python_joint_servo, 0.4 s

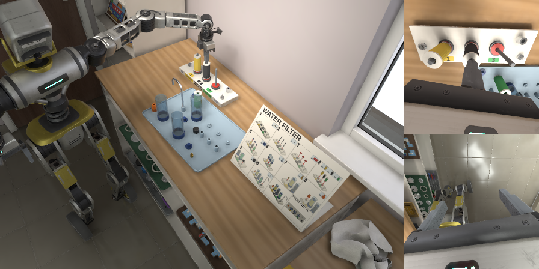R joints -12 112 32 132 -61 89 -129, 287 -286 298, 0 0 -100, 0 -100 0, 110. L joints 58 98 -72 51 -78 82 20, 212 742 166, 1 1 -100, 92 -39 1, 0. Torso joints 453. Base. Camera 1129 -305 1111, -45 50 -74, 74 67 0
right.servo_j([-0.205, 1.953, 0.563, 2.310, -1.071, 1.555, -2.258])
right.gripper.move(0.110)
left.servo_j([1.018, 1.719, -1.255, 0.891, -1.356, 1.431, 0.341])
left.gripper.move(0.000)
torso.move(0.453)
base.move(0.000, 0.000, 0.000)

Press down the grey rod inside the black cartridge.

right.servo_j([-0.200, 1.947, 0.562, 2.308, -1.070, 1.562, -2.260])
left.servo_j([1.019, 1.729, -1.215, 0.908, -1.386, 1.473, 0.351])
torso.move(0.452)
